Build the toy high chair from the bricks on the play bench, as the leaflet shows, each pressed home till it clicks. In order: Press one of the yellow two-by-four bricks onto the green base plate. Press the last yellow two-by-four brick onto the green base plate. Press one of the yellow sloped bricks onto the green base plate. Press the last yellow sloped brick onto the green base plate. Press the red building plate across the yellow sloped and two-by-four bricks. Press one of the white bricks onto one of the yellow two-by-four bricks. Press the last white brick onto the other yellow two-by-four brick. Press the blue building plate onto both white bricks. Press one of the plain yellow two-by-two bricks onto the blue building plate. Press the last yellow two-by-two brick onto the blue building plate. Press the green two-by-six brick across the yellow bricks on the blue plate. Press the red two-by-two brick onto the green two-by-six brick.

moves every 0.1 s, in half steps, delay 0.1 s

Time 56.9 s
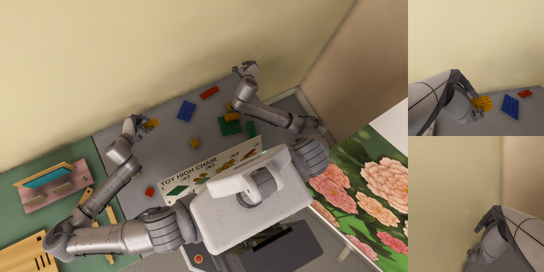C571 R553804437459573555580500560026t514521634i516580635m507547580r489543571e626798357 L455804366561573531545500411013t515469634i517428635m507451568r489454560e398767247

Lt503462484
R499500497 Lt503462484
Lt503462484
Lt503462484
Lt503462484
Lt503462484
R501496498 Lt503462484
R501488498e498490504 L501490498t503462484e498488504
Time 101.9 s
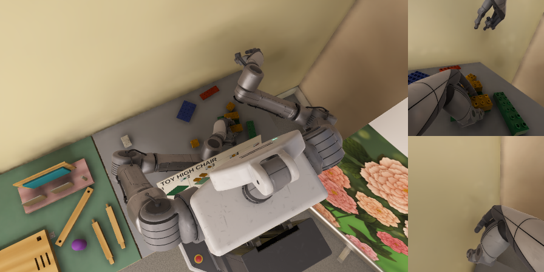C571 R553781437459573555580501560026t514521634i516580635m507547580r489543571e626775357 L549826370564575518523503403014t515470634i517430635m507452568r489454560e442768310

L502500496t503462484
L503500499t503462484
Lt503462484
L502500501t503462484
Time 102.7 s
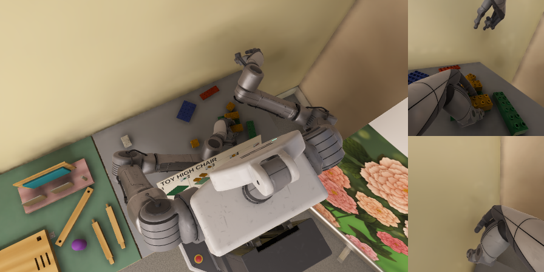C571 R553781437459573555580501560026t514521634i516580635m507547580r489543571e626775357 L549826370564575518523503403014t515470634i517429635m507452568r489454560e442769310

L497518496500500500500t503462484
L497524496t504462484
L496526498t504463484
Lt504463484
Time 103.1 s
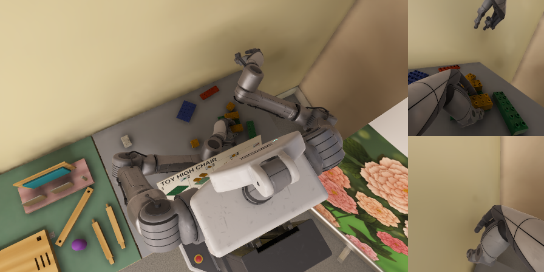C571 R553781437459573555580500560026t514521634i516580635m507547580r489543571e626775357 L549826370565574518523504403013t515470633i518429635m507452568r489454560e442769309

Lt504463484
Lt504463484
Lt504463484
L498516499t504463484
L498504499t504463484e500492509
L498494499t504463484
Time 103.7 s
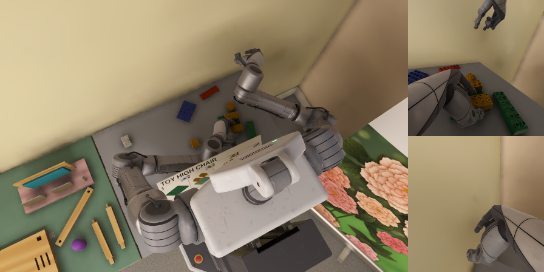C571 R553781437459573555580500560026t514521634i516580635m507547580r489543571e626775357 L549826370565574518523504403013t515470633i518429635m507452568r489454560e442770309

L498490499t504463484
L497482505t504462484
L493474519t504462484
L492474525t504462484
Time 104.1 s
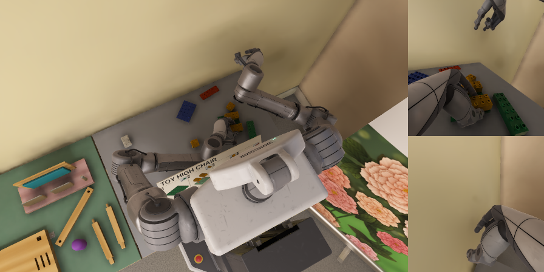C571 R553781438459573555580501560026t514521634i516580635m507547580r489543571e626775357 L549825371564575518523503403014t515470633i517429635m507452568r489454560e442768311

L494478521t504462484e494478521
L496484513t504462484
L497490505t504462484
Lt504462484
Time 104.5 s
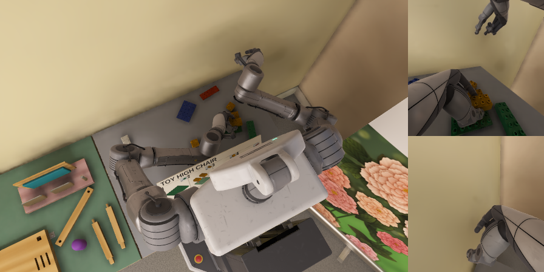C571 R553781437459573555580501560026t514521634i516580635m507547580r489543571e626775357 L548820375564575517523503403014t515470633i517429635m507452568r489454560e441764315

Lt504462484
Lt504462484
Lt504462484
Lt504462484
Lt504462484
Lt504462484
Lt504462484
Lt504462484
L501502494t504462484
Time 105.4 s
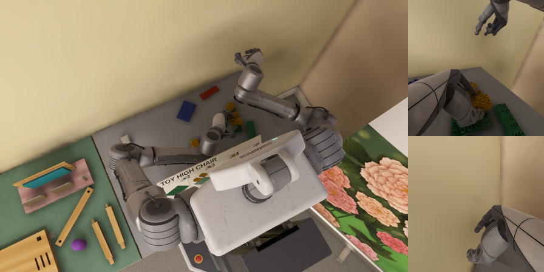C571 R553781437459573555580501560026t514521634i516580635m507547580r489543571e626775357 L547820376564575518523503403014t515470633i517429635m507452568r489454560e440764315

L504512484t504462484
L505518476t504462484
L505516476501502498500t504462484
L504514479t504462484
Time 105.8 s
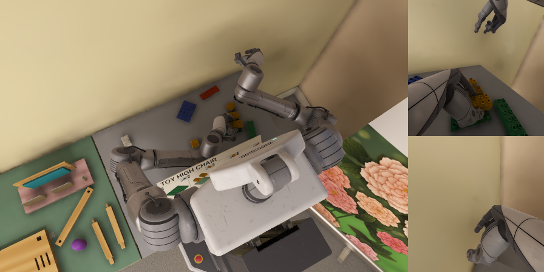C571 R553781437459573555580501560026t514521634i516580635m507547580r489543571e626775357 L548823373564575517523503403014t515470633i517429635m507452568r489454560e441766313

L501510485t504462484
L501508489t504462484
L500506496t504462484e504500502
L501504498t504462484
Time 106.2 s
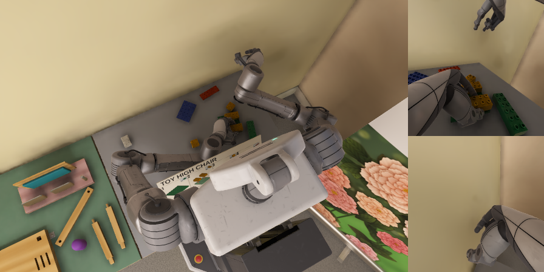C571 R553781437459573555580501560026t514521634i516580635m507547580r489543571e626775357 L549825370565574517522503403014t515470633i517429635m507452568r489454560e442768310

L498504499t503462484
Lt503462484
Lt503462484
L500498496t503462484
Lt503462484
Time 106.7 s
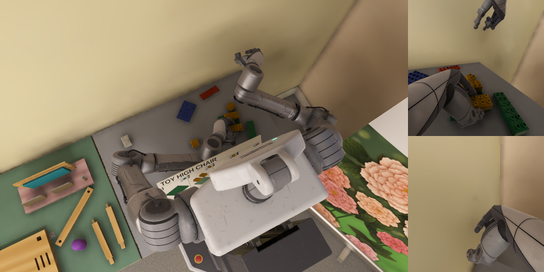C571 R553781437459573555580501560026t514521634i516580635m507547580r489543571e626775357 L549826370565574517522503403014t515470633i517429635m507452568r489454560e442768310

L502500496t503462484
Lt503462484
L503500499t503462484
Lt503462484
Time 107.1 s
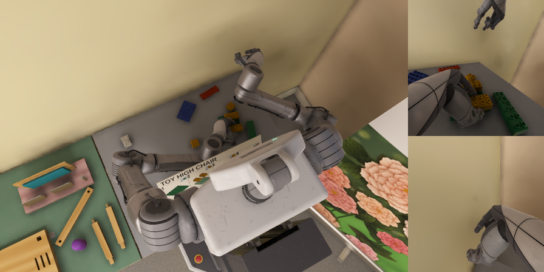C571 R553781437459573555580501560026t514521634i516580635m507547580r489543571e626775357 L549826370565574517522503403014t515470633i517429635m507452568r489454560e442769310

L500500500498500499500t503462484
L497500501t503462484
Lt503462484
L496500498t503462484
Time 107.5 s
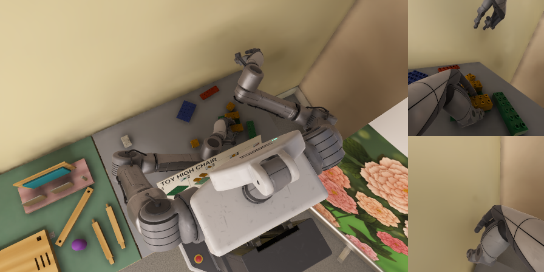C571 R553781437459573555580501560026t514521634i516580635m507547580r489543571e626775357 L549826370565574517522502403014t515470634i517429635m507452568r489454560e442768310

L496502498t503462484
L499504497t503462484
L499508497t503462484
L499514497t503462484
L499520497t503462484
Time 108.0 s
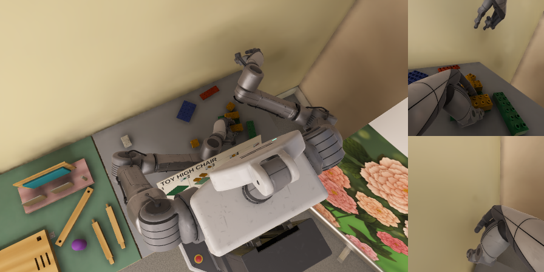C571 R553781437459573555580500560026t514521634i516580635m507547580r489543571e626775357 L549826370565574517522503403014t515470633i517429635m507452568r489454560e442769310

L499524497t503462484e508506497
L499526497t504462484e507506499
Lt504462484e507506499
Lt505461484
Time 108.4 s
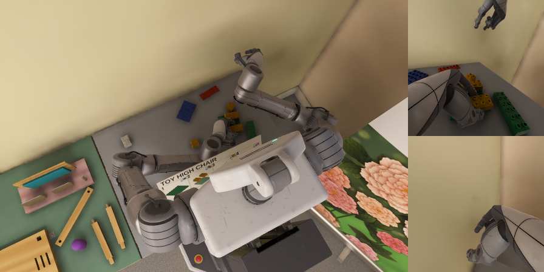C571 R553781437459573555580500560026t514521634i516580635m507547580r489543571e626775357 L549827370566573518523504403014t515471634i518431634m507452568r489454560e442769309

Lt505461484
Lt505461484
L501524498t505461483
L502528501t505461483
L502530501t505461483
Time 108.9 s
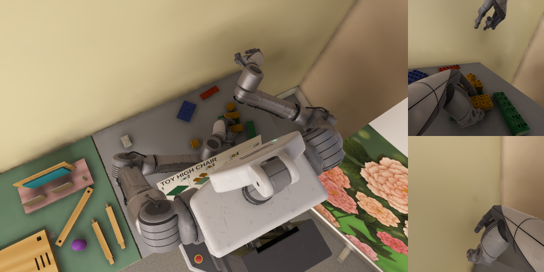C571 R553781437459573555580500560026t514521634i516580635m507547580r489543571e626775357 L549827371566573518523504403014t515472634i518431634m507452568r489454560e442769309

Lt505460484
Lt505460483
Lt505460483
Lt505460483
Lt505460483
Lt505460483
Lt505460483
Lt505460483
Lt505460483
Lt505460483
Lt505460483
Lt505460483
Lt505460483
L501528498t505460483
Lt505460483
Lt505460483
Lt505460483
Lt505460483
L501524498t502478494i502517494
L501516498t500499500i500501500
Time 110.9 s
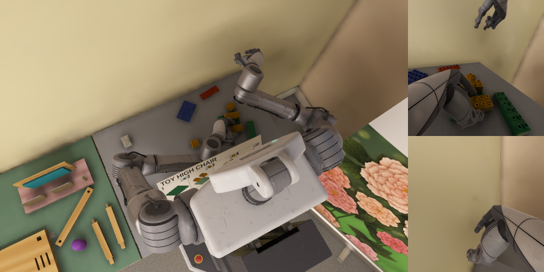C571 R553781437459573555580500560026t514521634i516580635m507547580r489543571e626775357 L549827371566573518523504403015t515473634i519432633m507452568r489454560e442770309

L501508498t500501500i500499500
L501502498
L502498496t500499500i499498501
Lt500500499i499497501
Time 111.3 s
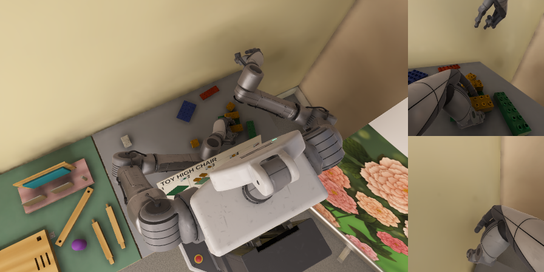C571 R553781438459573555580501560026t514521634i516580635m507547580r489543571e626775357 L549827371565574517523502403018t514476634i519432632m507452568r489454560e442769310

Lt499503499i499493501m500500501r500500501
Lt499506499i499487502m500501506r500502505
Lt499504501i498484503r500501506
Lt500501501i497483503m499500507r500501506
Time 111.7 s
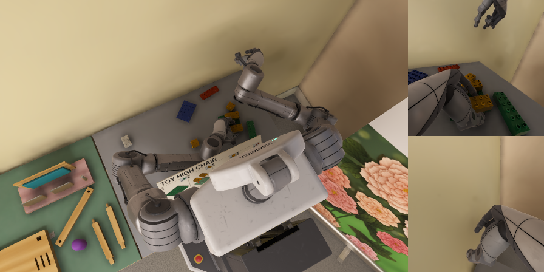C571 R553781437459573555580501560026t514521634i516580635m507547580r489543571e626775357 L549827371565574517522502403022t514479633i518428633m507452570r489455562e442769310

Li497484502m499500506r500501506
Li497485501m500500505
L500502500t500499500i498492500e502496505
L498478499i498495500m500500502r500500501e493486514
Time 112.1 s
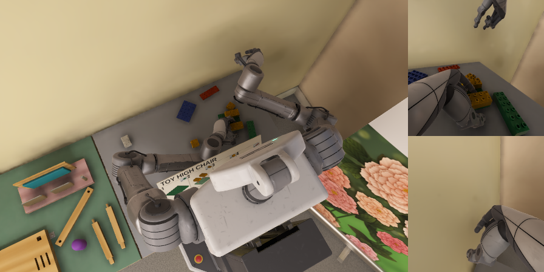C571 R553781437459573555580501560026t514521634i516580635m507547580r489543571e626775357 L549826371565574517522503403031t514480634i516413636m507453579r489456570e442769310

L498456499i498500500e487476521
L499460497i500506500e489480517
L499482497i501509500
Li502508500
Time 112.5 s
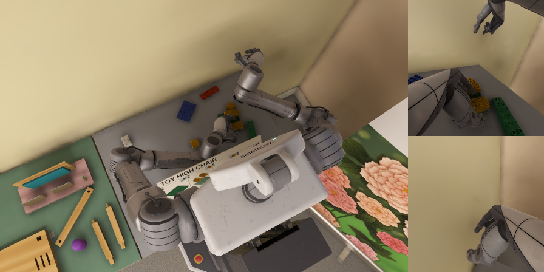C571 R553781438459573555580501560026t514521634i516580635m507547580r489543571e626775357 L549820371565574517522502403031t514479634i514411636m507453580r489456571e440765313

Li501505500
Lt500501500
L499498497t500498500i500505500
Lt501496500i500507500
